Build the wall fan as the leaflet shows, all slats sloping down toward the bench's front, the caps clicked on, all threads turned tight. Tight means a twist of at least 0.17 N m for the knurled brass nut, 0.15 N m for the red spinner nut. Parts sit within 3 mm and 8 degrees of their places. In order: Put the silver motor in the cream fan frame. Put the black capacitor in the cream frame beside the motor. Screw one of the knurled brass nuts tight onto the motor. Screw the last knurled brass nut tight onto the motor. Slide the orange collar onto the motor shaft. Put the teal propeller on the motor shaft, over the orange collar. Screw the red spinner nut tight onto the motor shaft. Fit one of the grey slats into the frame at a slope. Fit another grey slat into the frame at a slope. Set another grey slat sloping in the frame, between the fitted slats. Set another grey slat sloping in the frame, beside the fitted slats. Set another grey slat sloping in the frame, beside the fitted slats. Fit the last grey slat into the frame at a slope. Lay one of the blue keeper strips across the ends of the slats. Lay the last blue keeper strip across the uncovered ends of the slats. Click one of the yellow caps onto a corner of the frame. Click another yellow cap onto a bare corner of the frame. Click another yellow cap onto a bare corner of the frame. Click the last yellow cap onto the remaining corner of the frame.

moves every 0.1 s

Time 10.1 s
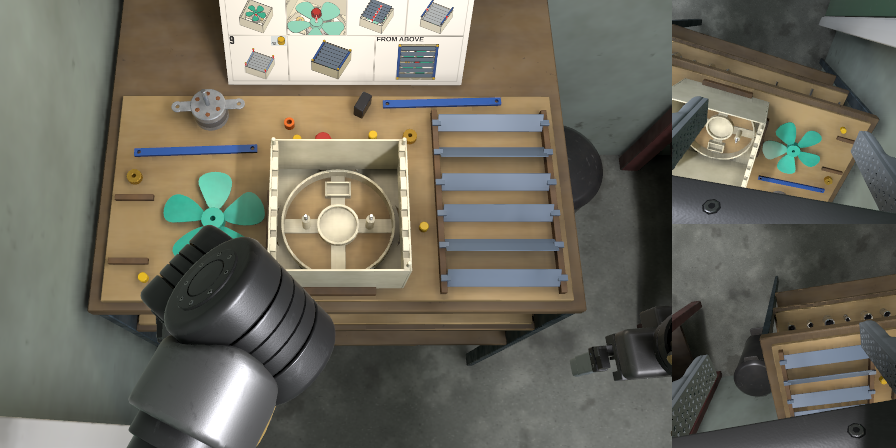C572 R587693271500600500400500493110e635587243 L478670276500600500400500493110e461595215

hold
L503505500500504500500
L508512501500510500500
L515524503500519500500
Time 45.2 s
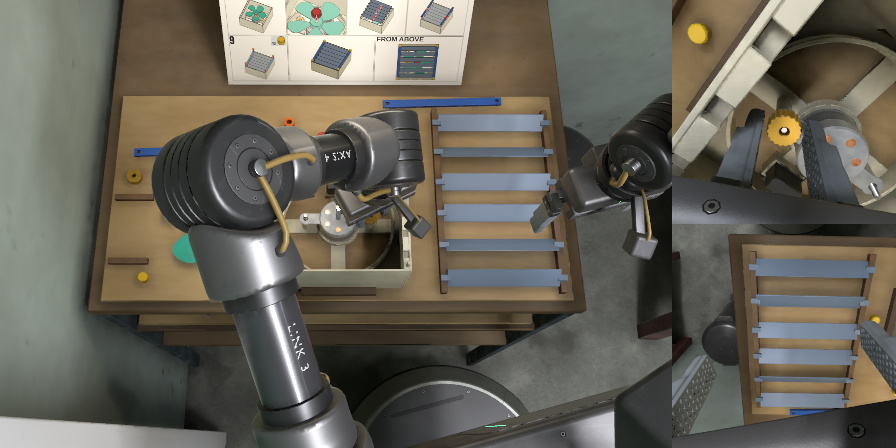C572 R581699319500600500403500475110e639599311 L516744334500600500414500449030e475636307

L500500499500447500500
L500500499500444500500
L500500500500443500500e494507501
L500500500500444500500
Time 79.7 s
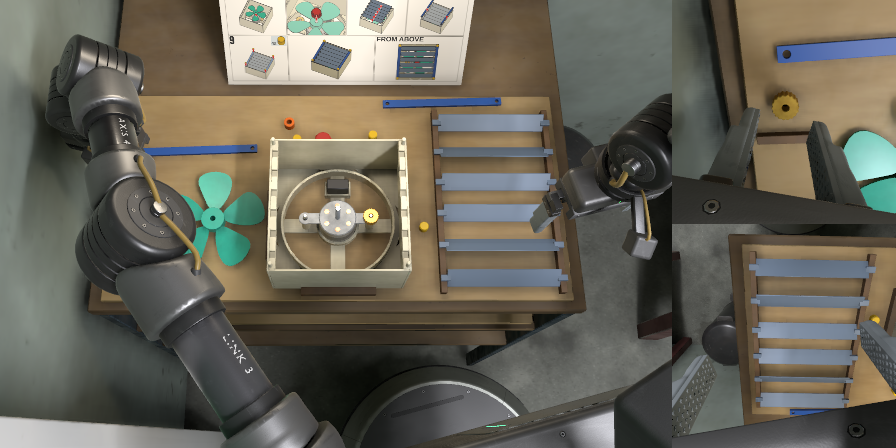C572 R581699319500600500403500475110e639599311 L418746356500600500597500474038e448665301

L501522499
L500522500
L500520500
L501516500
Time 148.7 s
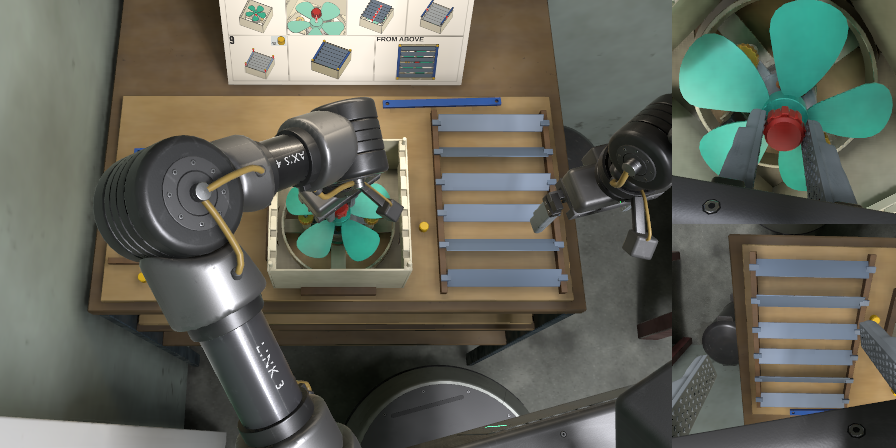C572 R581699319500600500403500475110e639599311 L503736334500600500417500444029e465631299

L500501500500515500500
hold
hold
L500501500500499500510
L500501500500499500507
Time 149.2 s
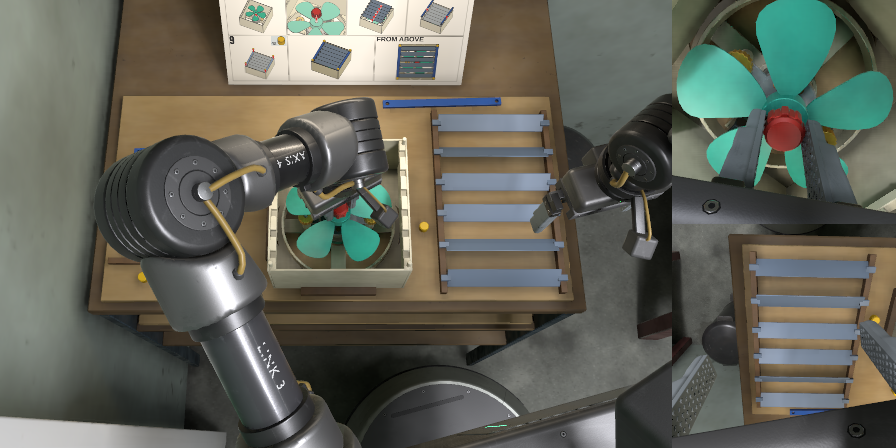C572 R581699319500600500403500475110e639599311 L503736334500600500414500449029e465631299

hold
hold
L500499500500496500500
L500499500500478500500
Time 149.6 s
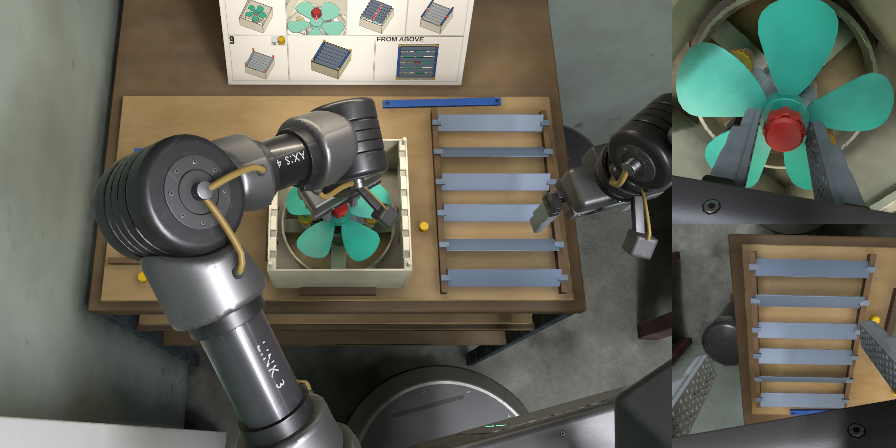C572 R581699319500600500403500475110e639599311 L503736334500600500416500445036e465631299

L500500499500458500500
L500500499500447500500e495506501
L500500500500445500500
L500500501500445500500
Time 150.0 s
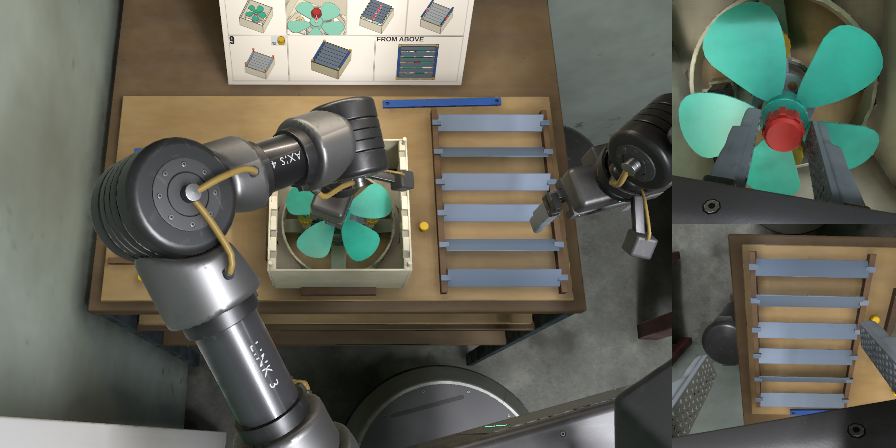C572 R581699319500600500403500475110e639599311 L503736334500600500474500403036e463633299

L500500500500444500500e495507501
L500500500500444500500
L500500500500444500500
L500500500500444500500
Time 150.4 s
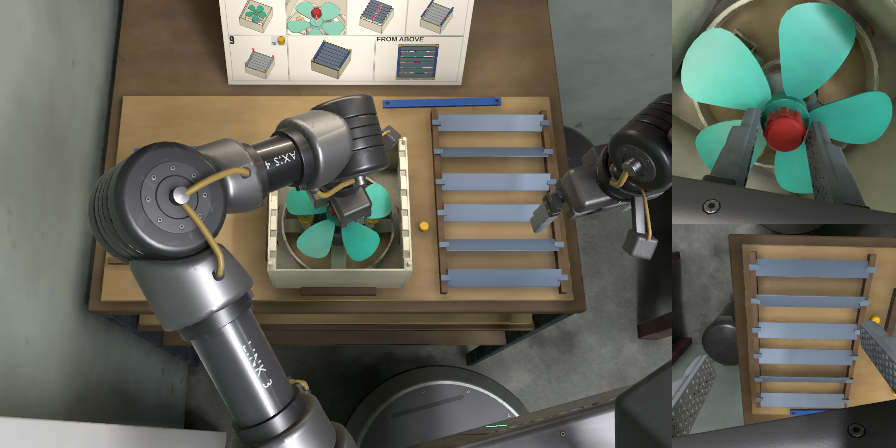C572 R581699319500600500403500475110e639599311 L503736334500600500550500414036e461637300

L500500500500444500500e497505501
L500500500500444500500
L500500500500445500500
L500500499500445500500
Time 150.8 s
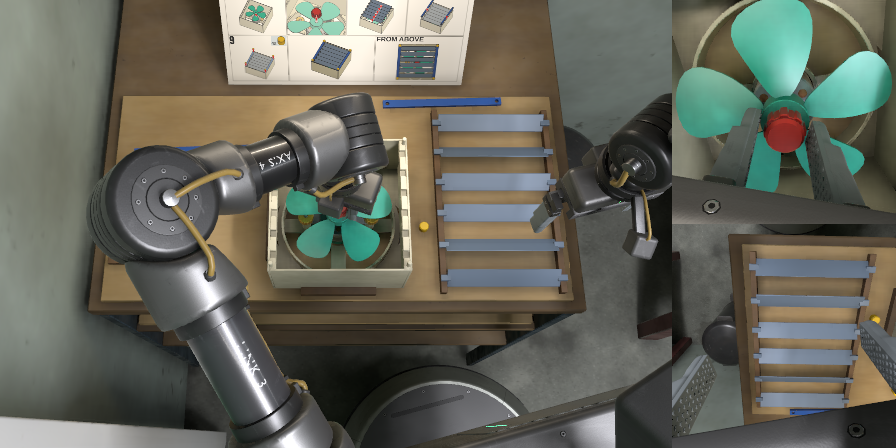C572 R581699319500600500403500475110e639599311 L503736334500600500597500475036e459639300

L500500500500445500500e498506501
L500500500500445501500
L500500500500445501500
L500500500500444500500
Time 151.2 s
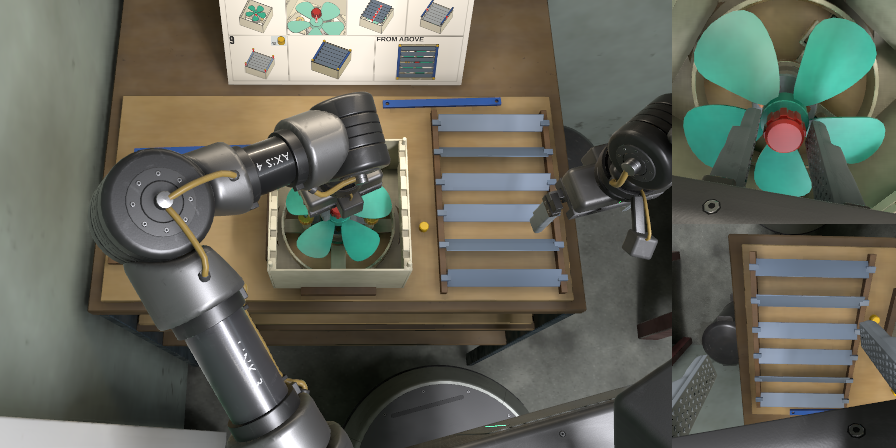C572 R581699319500600500403500475110e639599311 L503736334500600500586500551036e458642301

L500500500500444500500e497506501
L500500499500444500500
L501500499500445500500
L500500500500445500500e498505501
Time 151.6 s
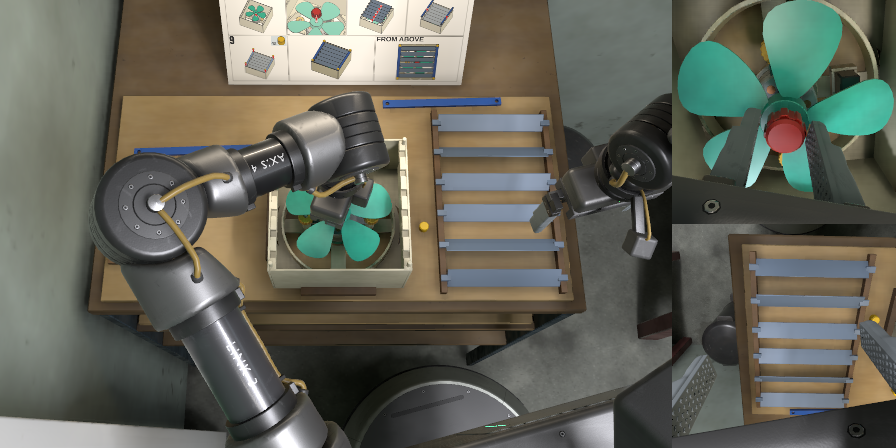C572 R581699319500600500403500475110e639599311 L503736334500600500525500597036e456645301

L500500501500445500500e503495500
L500500500500444500500
L501499499500444500500e500500500
L500500499500444500500
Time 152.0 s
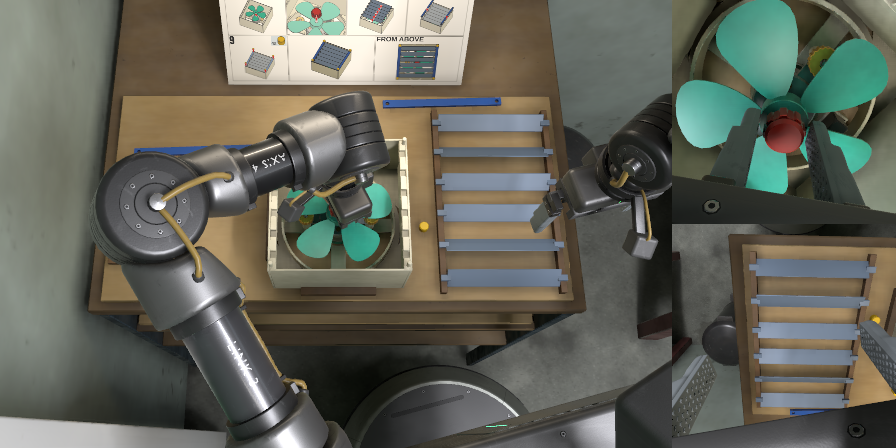C572 R581699319500600500403500475110e639599311 L503736334500600500449500586036e457645301

L500500500500449500500e500500500
L500500500500467500500
L500499500500487500500
hold
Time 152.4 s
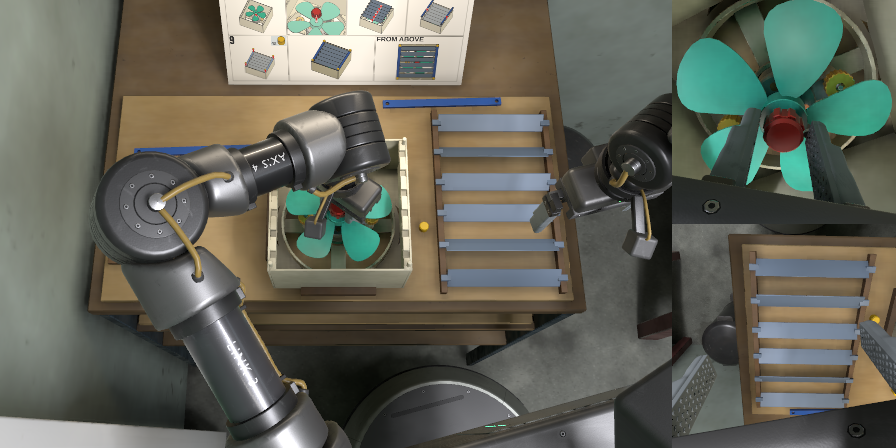C572 R581699319500600500403500475110e639599311 L503736334500600500420500559036e457645301

L500500500
hold
L500500500500500500464
hold
hold
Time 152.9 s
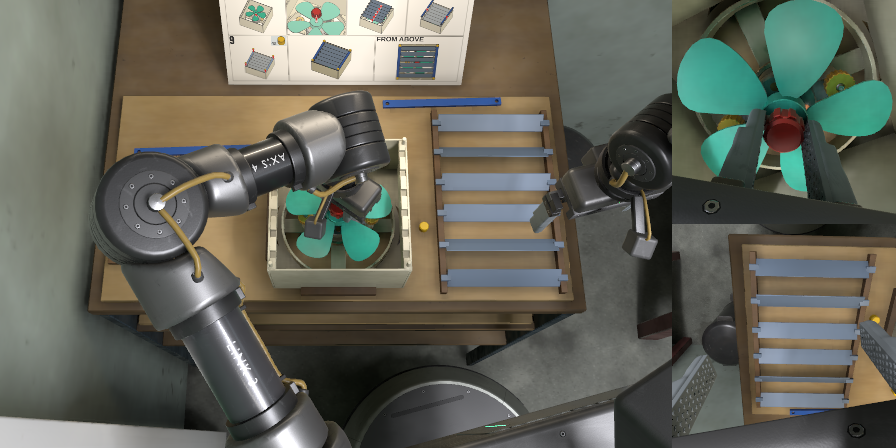C572 R581699319500600500403500475110e639599311 L503736334500600500420500560029e457645301

L500500500
L500500500500512500500
L500500500500533500500e503494499
L500500500500549500500
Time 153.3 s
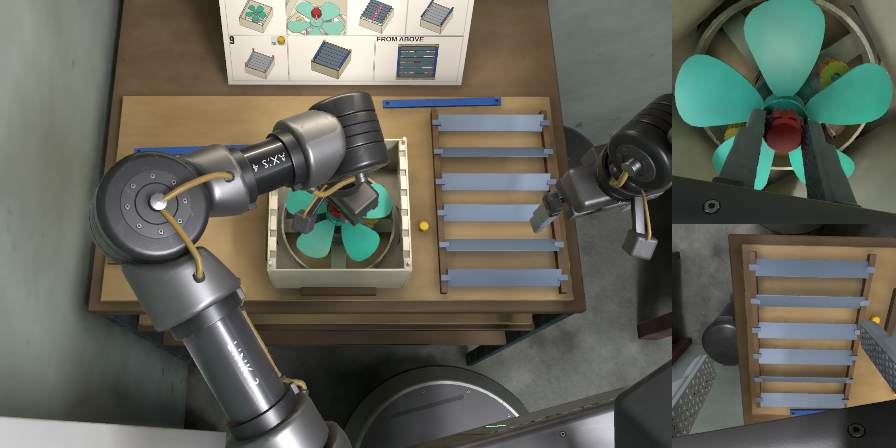C572 R581699319500600500403500475110e639599311 L503736334500600500440500580028e457644301

L500500500500556500500
L500500500500556500500e504493499
L500500500500556500500
L500500500500556500500
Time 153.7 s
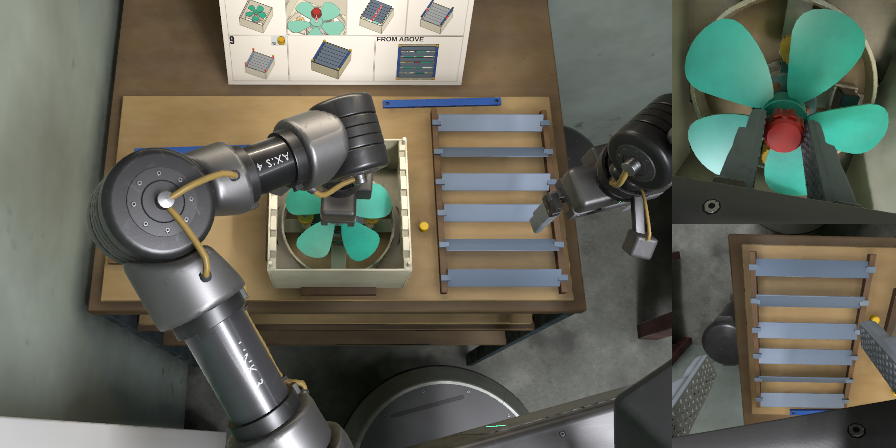C572 R581699319500600500403500475110e639599311 L503736334500600500515500599028e458641300

L500500500500557500500e504492499
L500500500500556500500
L500500500500556500500
L500500500500556500500e505492498
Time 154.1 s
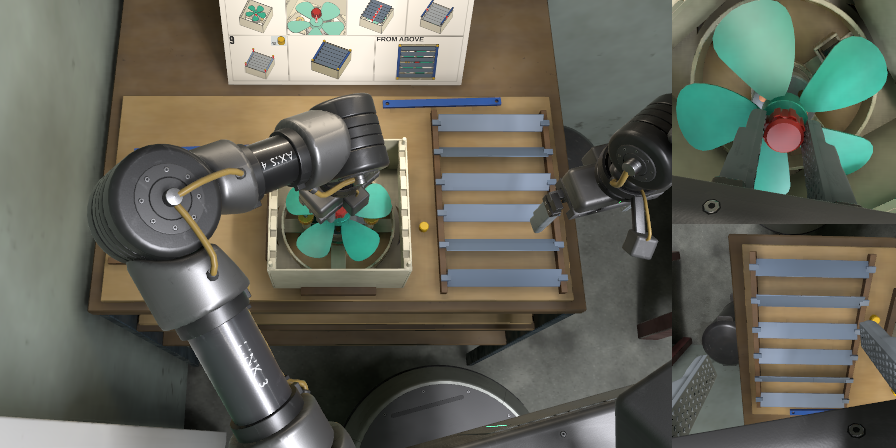C572 R581699319500600500403500475110e639599311 L503736334500600500581500558028e460639300

L500500499500556500500
L500500499500556500500
L500500499500556500500
L500500499500556500500e506492499
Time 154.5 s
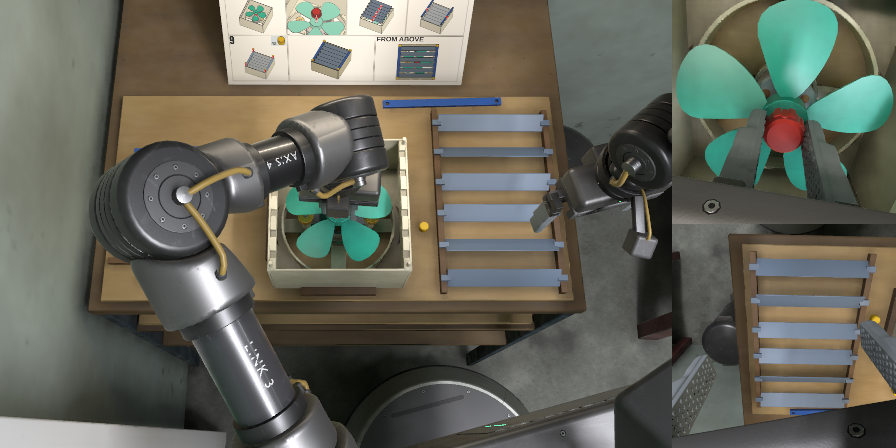C572 R581699320500600500403500475110e639599311 L503736334500600500598500482028e462636300

L500500499500556500500
L500500499500556500500
L500500500500556500500e498501500
L500500500500557500500
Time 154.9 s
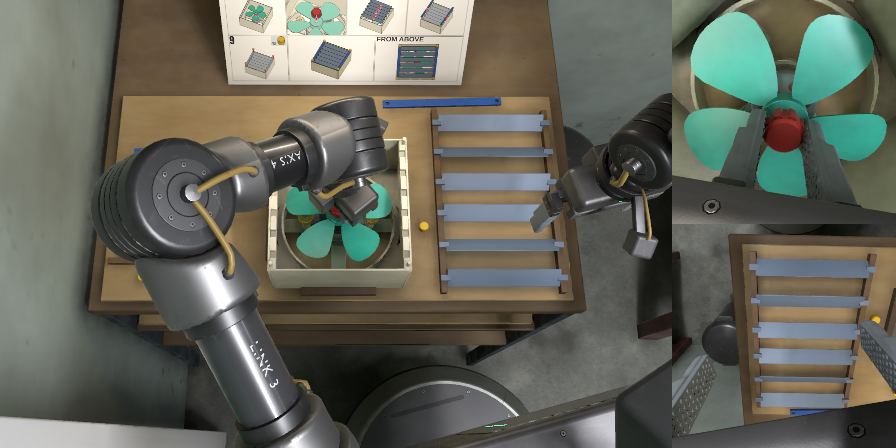C572 R581699320500600500403500475110e639599311 L503736334500600500556500417028e463634299

L500500500500556500500
L500500500500556500500e499501500
L500500500500556500500
L500500500500556500500
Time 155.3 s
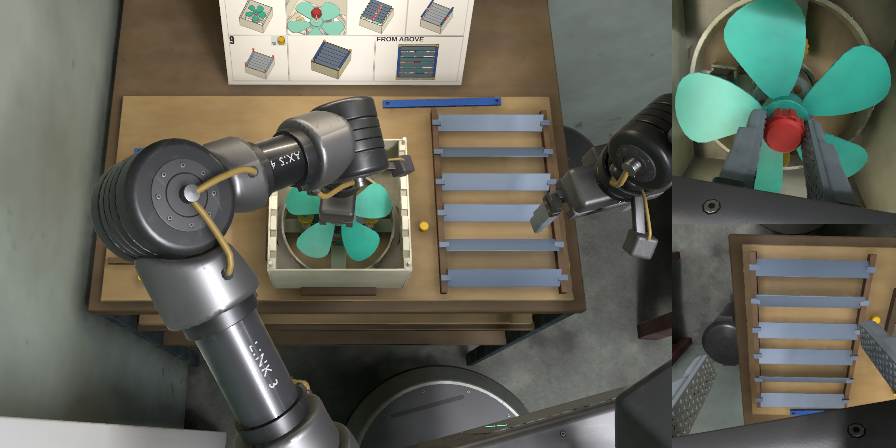C572 R581699319500600500403500475110e639599311 L503736334500600500480500402028e463634299

L500500500500556500500
L500500500500556500500
L500500500500556500500
L500500500500544500500
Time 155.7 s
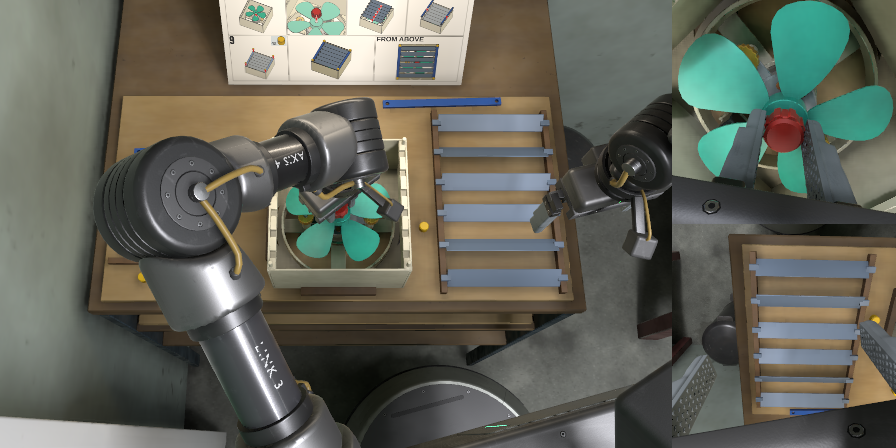C572 R581699319500600500403500475110e639599311 L503736334500600500417500445028e465632299

L500500500500523500500
hold
L500500500500501500500
hold
hold
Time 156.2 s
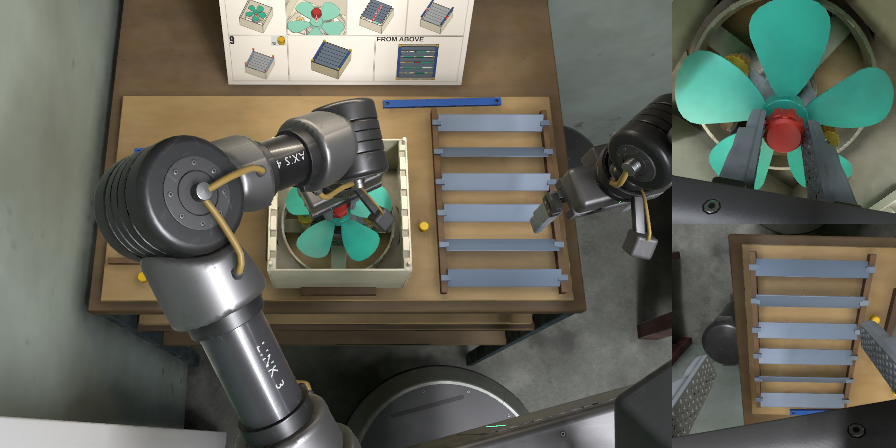C572 R581699319500600500403500475110e639599311 L503736334500600500411500455028e465631299

L500500500500500500510
L500500500500500500507
hold
hold
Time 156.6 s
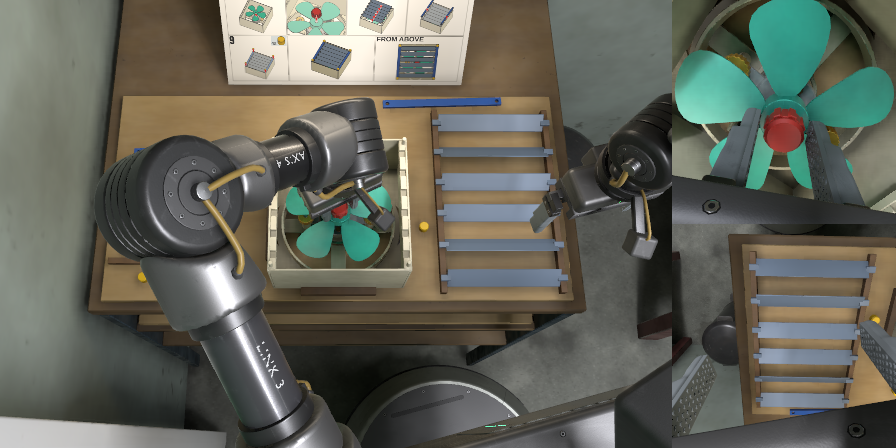C572 R581699319500600500403500475110e639599311 L503736334500600500411500455035e465631299

L500500500500496500500
L500500500500478500500
L499500500500458500500
L499500500500446500500e495505501
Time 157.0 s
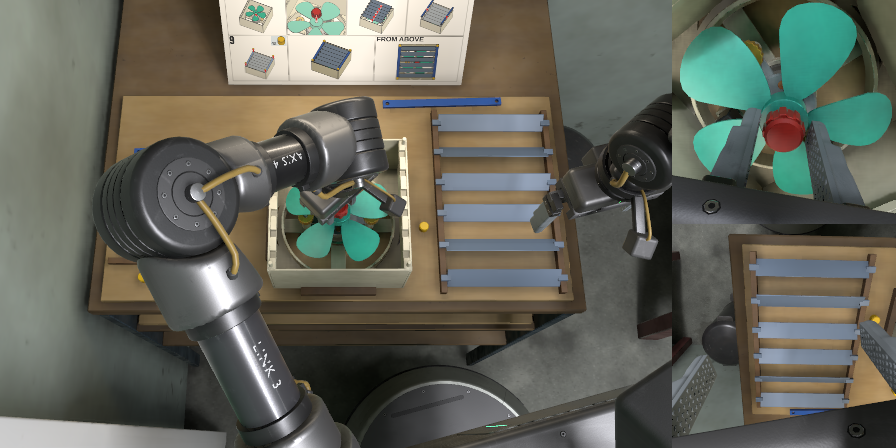C572 R581699319500600500403500475110e639599311 L503736334500600500435500424035e464633299

L500500500500444500500
L500499500500444500500
L500500500500444500500
L500500500500443500500
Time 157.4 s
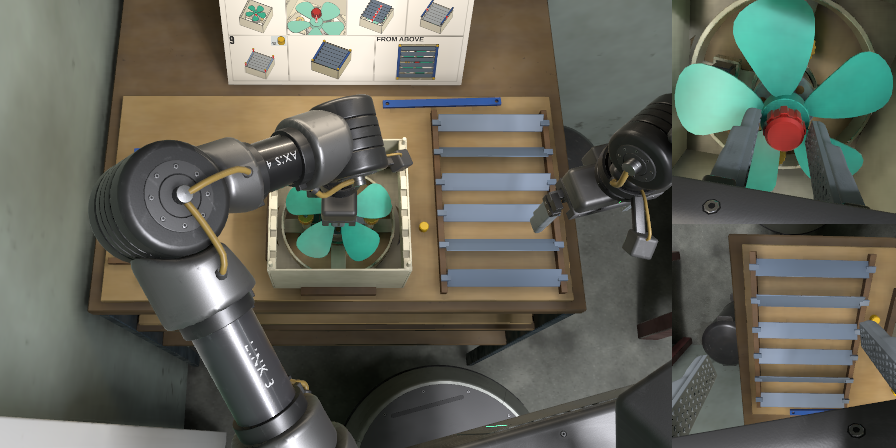C572 R581699319500600500403500475110e639599311 L503736334500600500508500400035e462636300

L500500500500444500500e497505501
L500500499500443500500
L500500499500444500500
L500500500500444500500
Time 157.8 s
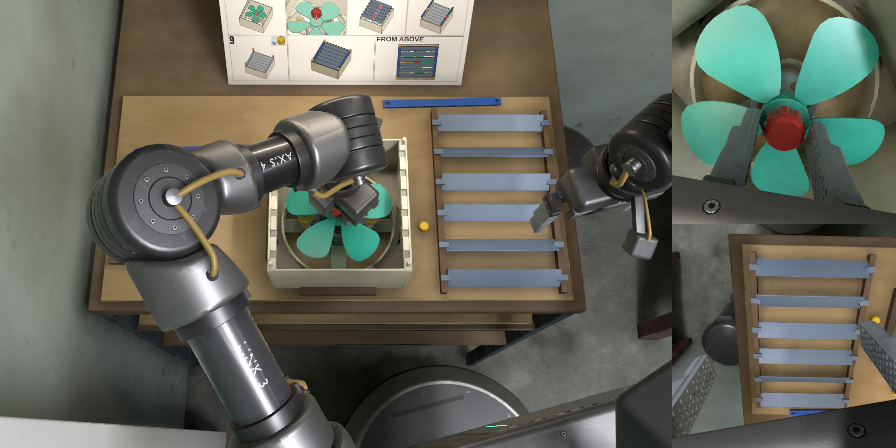C572 R581699319500600500403500475110e639599311 L503736334500600500577500437035e460638300

L500500501500444500500
L500500500500444500500e499505501
L500500500500444501500
L501499499500444501500
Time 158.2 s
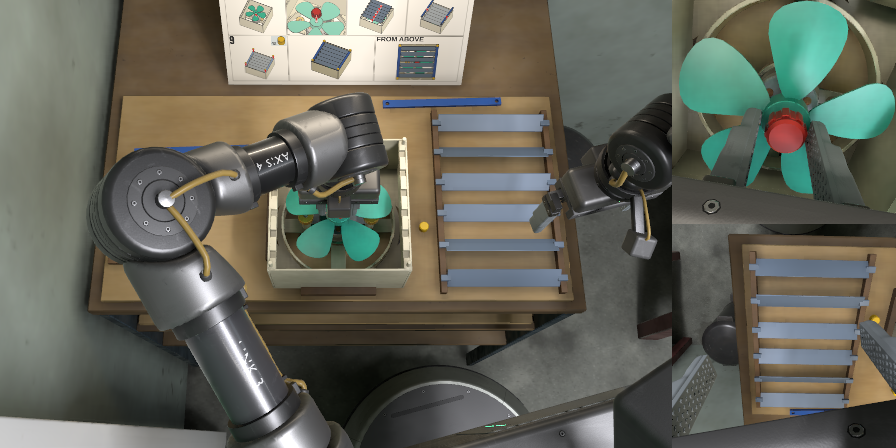C572 R581699319500600500403500475110e639599311 L503736334500600500599500510035e458641300

L501500500500444500500
L500500500500443500500
L499500500500444500500e497505501
L500500500500444500500
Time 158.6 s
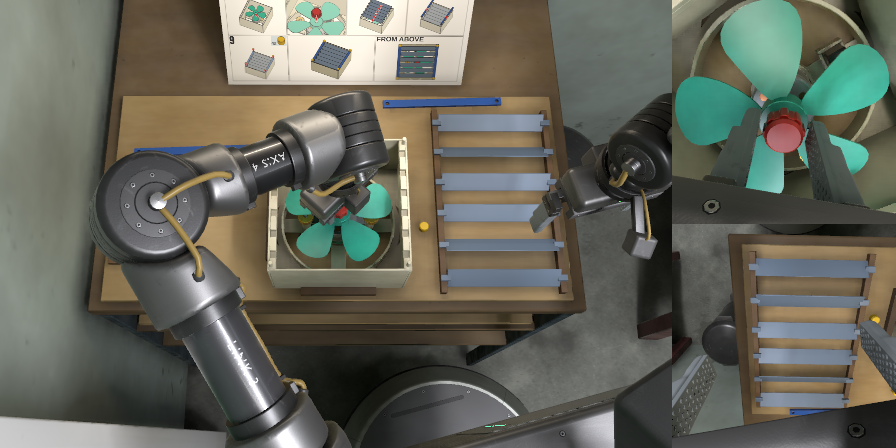C572 R581699320500600500403500475110e639599311 L503736334500600500562500579035e457644301

L500500499500444500500
L501500499500444500500e501500500
L500500500500444500500e502493498
L500500500500443500500
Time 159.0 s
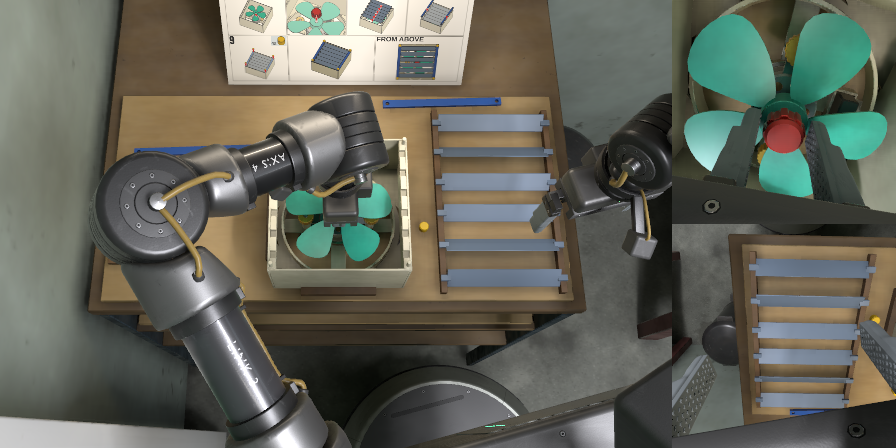C572 R581699319500600500403500475110e639599311 L503736334500600500487500599035e457644301

L500500500500444500500
L500500500500444500500e499503501
L500500500500448500500e503493499
L500500499500466500500
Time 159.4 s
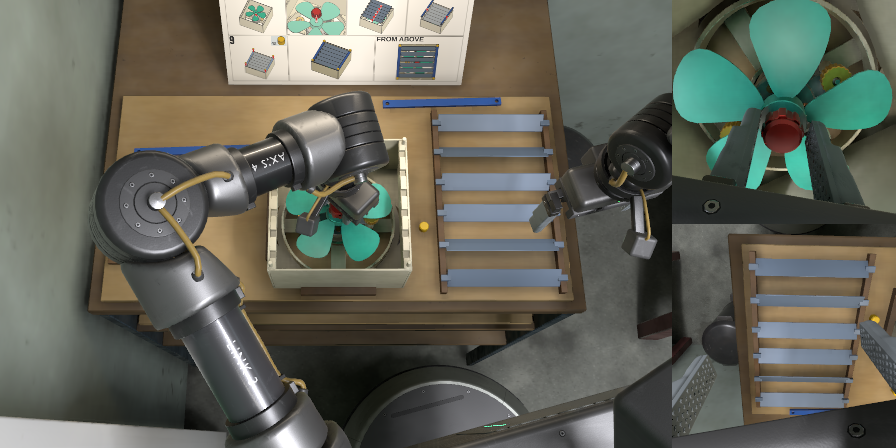C572 R581699320500600500403500475110e639599311 L503736334500600500423500564035e457645301

L501499500500486500500
hold
hold
hold
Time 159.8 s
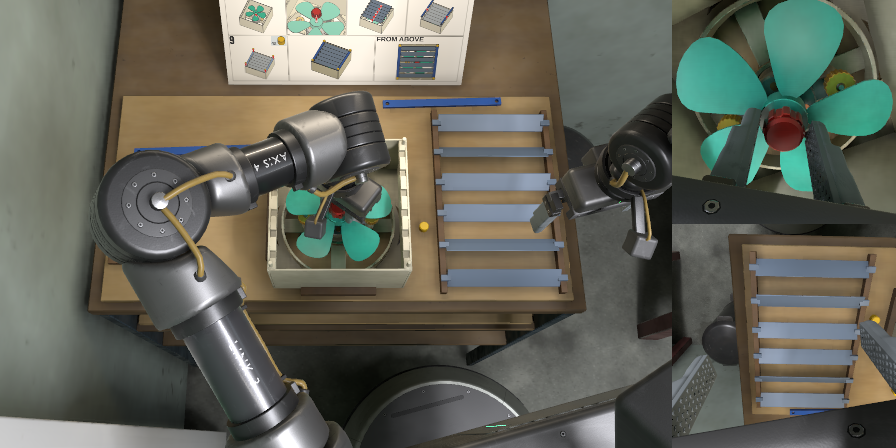C572 R581699319500600500403500475110e639599311 L503736334500600500420500560035e457644301

L499500499500500500464
L500500499
hold
hold
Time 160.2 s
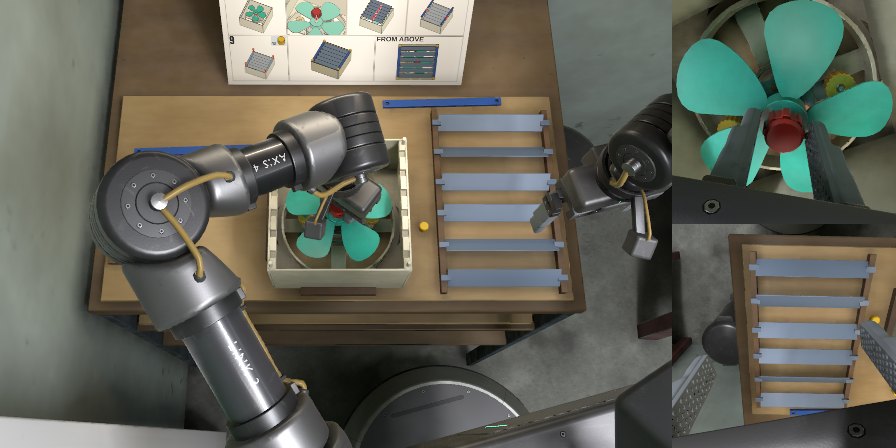C572 R581699319500600500403500475110e639599311 L503736334500600500420500560035e457644301

hold
hold
hold
hold
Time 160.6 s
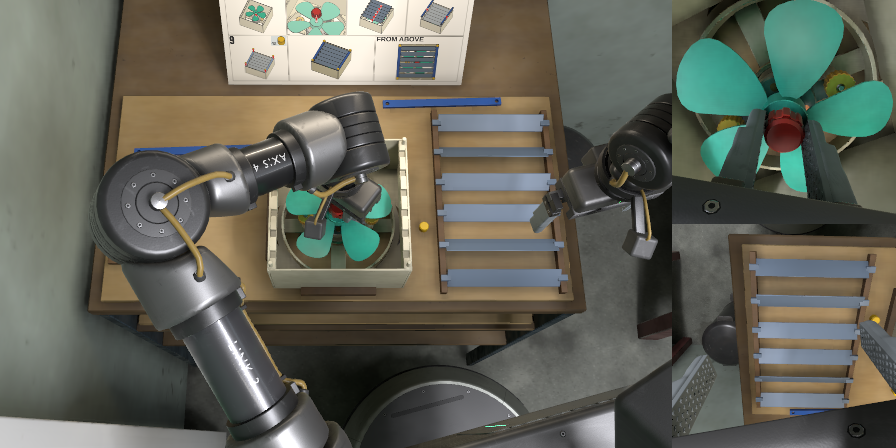C572 R581699319500600500403500475110e639599311 L503736334500600500420500560029e457644301

L500500500500512500500
L500500500500533500500e502495499
L500500500500550500500
L500500500500556500500
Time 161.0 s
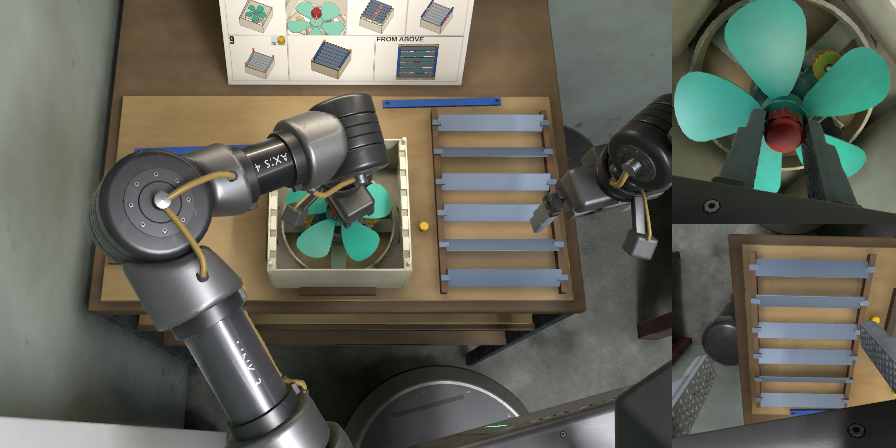C572 R581699319500600500403500475110e639599311 L503736334500600500458500591029e458643301

L500500500500556500500e505492499
L500500500500556500500
L500500500500556500500
L500500500500557500500e505492499
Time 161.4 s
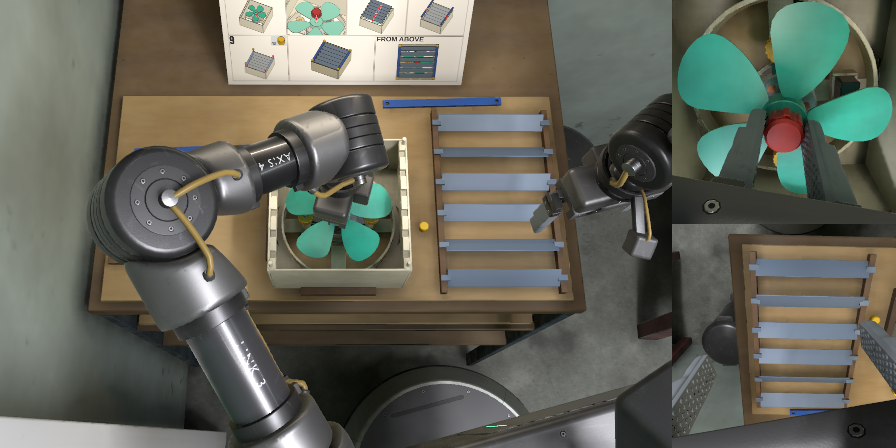C572 R581699319500600500403500475110e639599311 L503736334500600500526500597029e459640300

L500500500500556500500
L500500500500556500500
L500500499500556500500
L500500499500557500500e506491498
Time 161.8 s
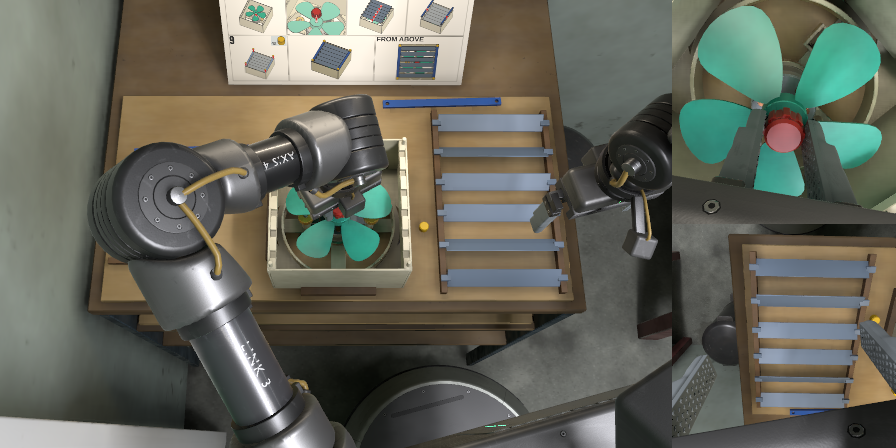C572 R581699320500600500403500475110e639599311 L503736334500600500591500541029e461637300

L500500499500556500500
L500500499500556500500
L500500499500556500500
L500500499500557500500e500500500
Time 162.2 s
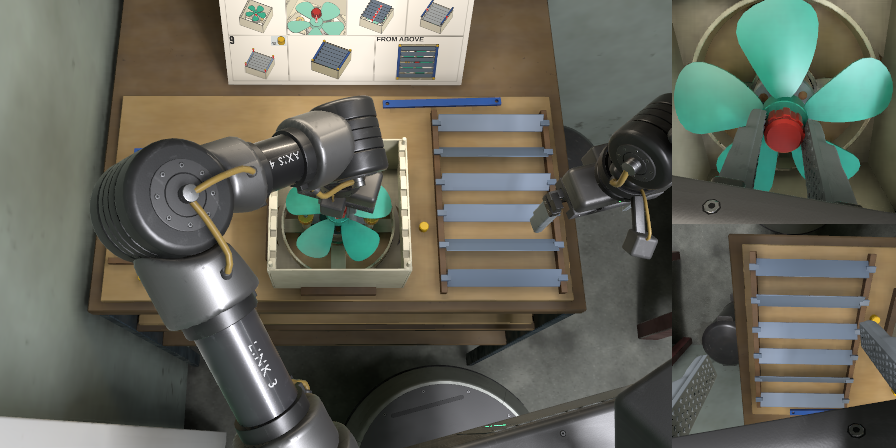C572 R581699320500600500403500475110e639599311 L503736334500600500593500463029e463634299

L499500499500556500500
L499500499500556500500
L499500500500556500500e501499500
L499500500500556500500e498503501
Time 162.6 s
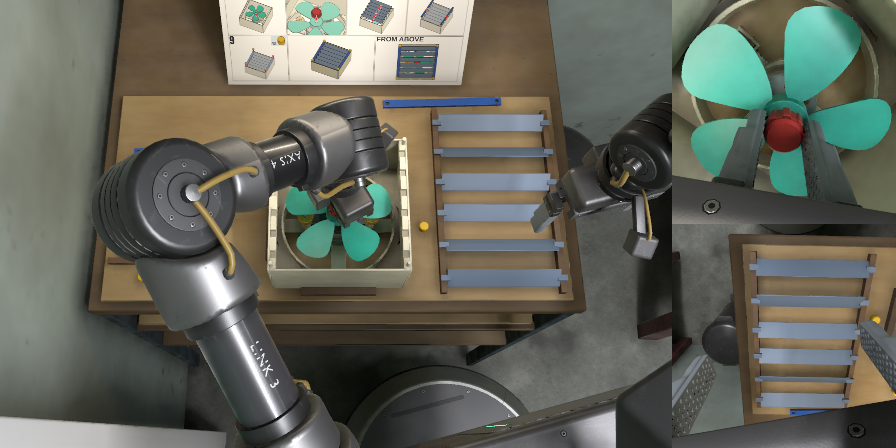C572 R581699319500600500403500475110e639599311 L503736334500600500539500408029e463634299

L499500500500557500500
L499500500500557500500
L499500500500557500500e499501500
L499500500500556500500
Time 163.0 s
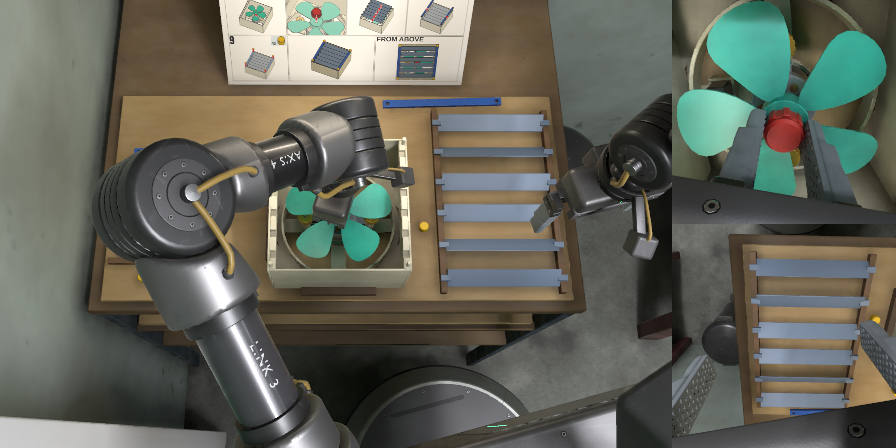C572 R581699319500600500403500475110e639599311 L503736334500600500471500404029e463634299

L499500500500556500500
L499500500500556500500
L499500500500544500500
L499500500500524500500
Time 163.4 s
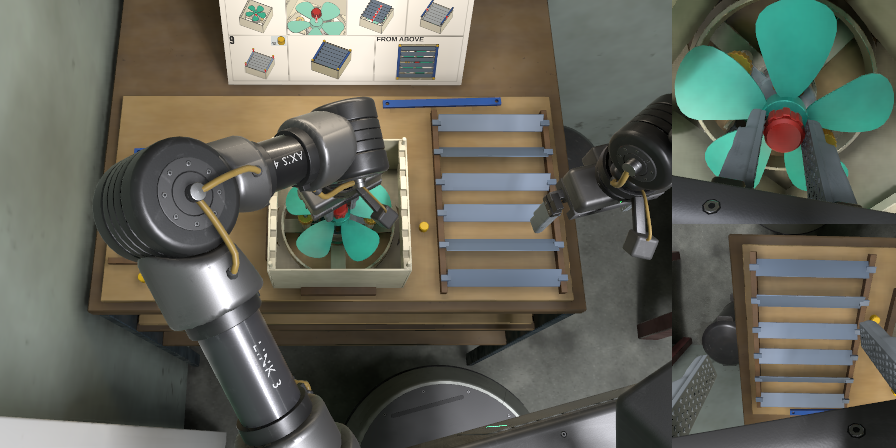C572 R581699319500600500403500475110e639599311 L503736334500600500412500453029e464633299

hold
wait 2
L500500500500500500510
L500500500500500500507
hold
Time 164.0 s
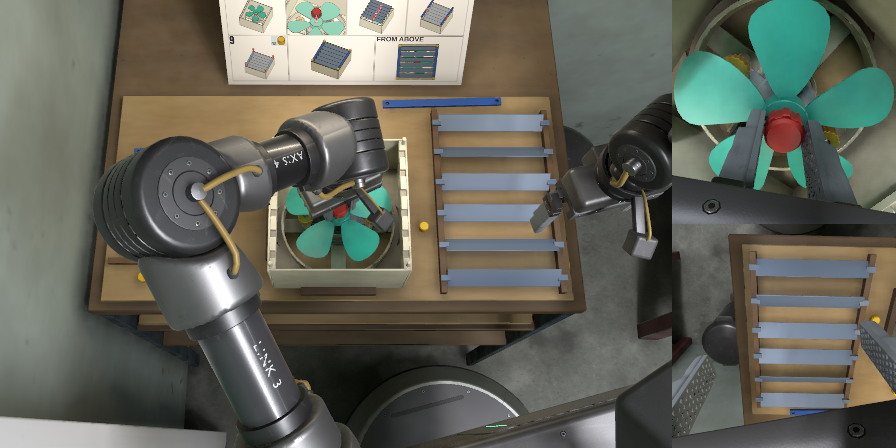C572 R581699319500600500403500475110e639599311 L503736334500600500411500455034e464633299

hold
L500500500500488500500
L500500500500467500500
L500500500500450500500
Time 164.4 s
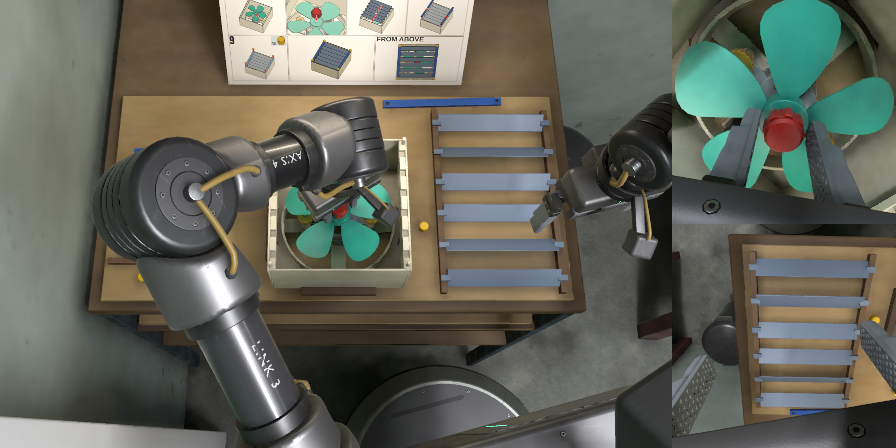C572 R581699319500600500403500475110e639599311 L503736334500600500421500438036e463634299

L499500500500444500500
L500500500500443500500e495506501
L500500500500444500500
L500500500500444500500
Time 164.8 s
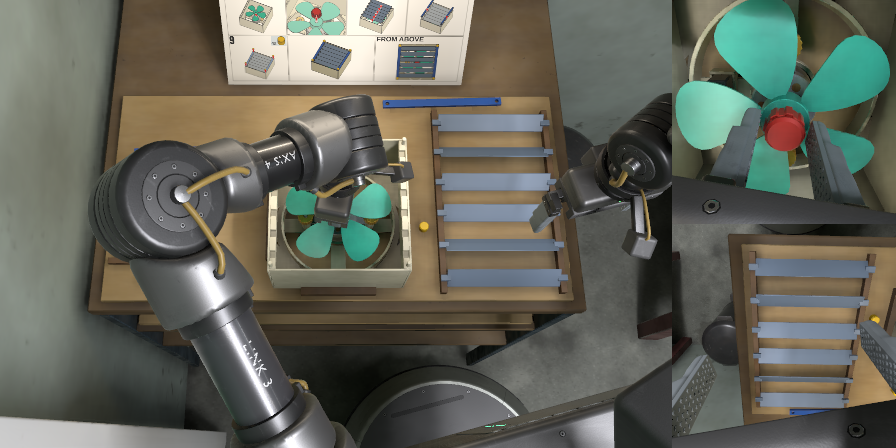C572 R581699319500600500403500475110e639599311 L503736334500600500489500401036e461637300

L500500500500444500500
L500500500500443500500e497504500
L500500500500443500500
L500500499500444501500
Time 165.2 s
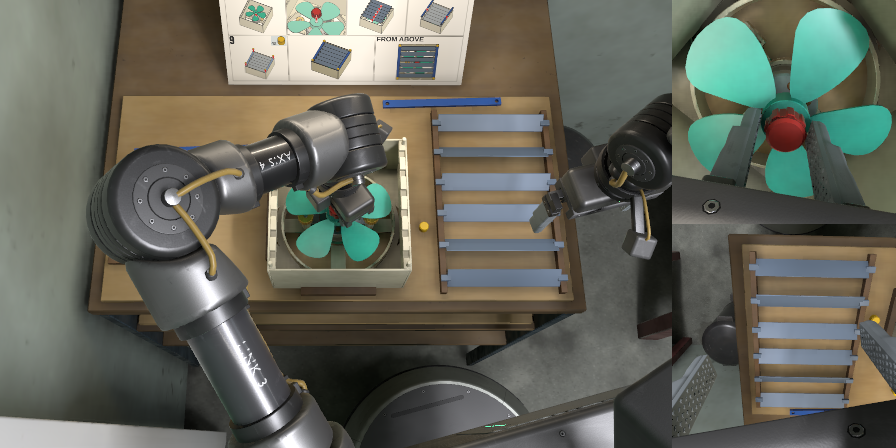C572 R581699319500600500403500475110e639599311 L503736334500600500563500423036e459639300

L500500499500444501500
L500500500500444500500
L501500501500444500500
L500500500500444500500e498505501
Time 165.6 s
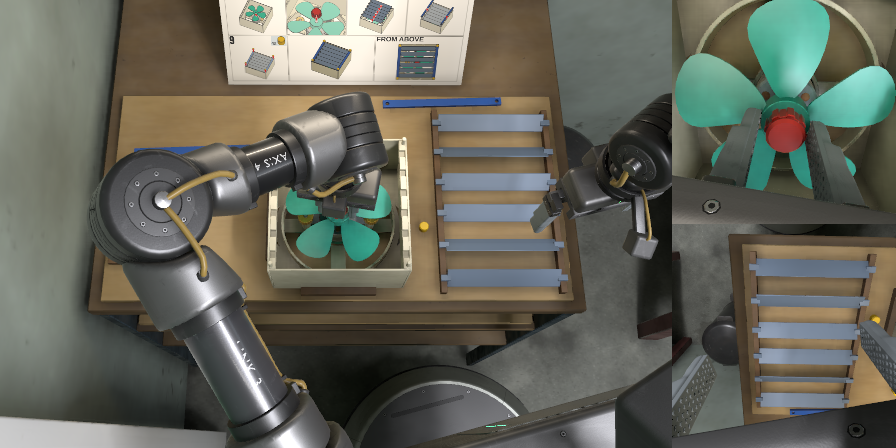C572 R581699319500600500403500475110e639599311 L503736334500600500600500491036e457643301

L500500499500444500500
L500499499500443500500
L501500500500444500500
L500500500500444501500e499503501
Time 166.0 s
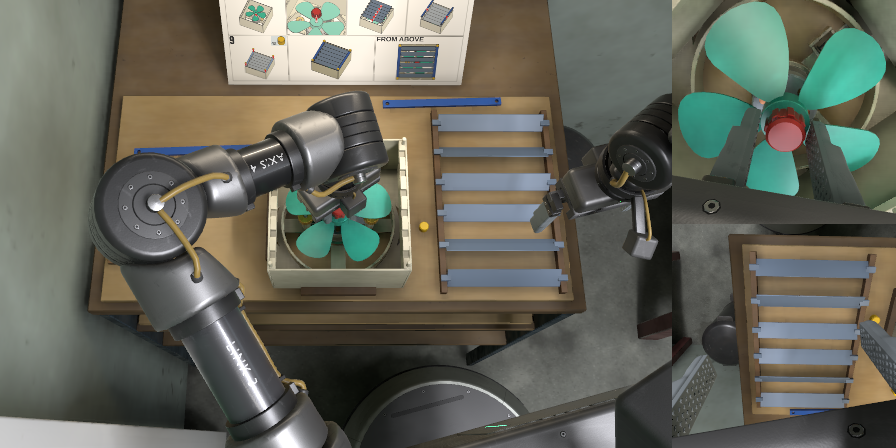C572 R581699319500600500403500475110e639599311 L503736334500600500576500565036e456646301

L500500500500444500500e504495500
L500500500500444500500
L500499500500443500500e500500500
L500500500500444500500
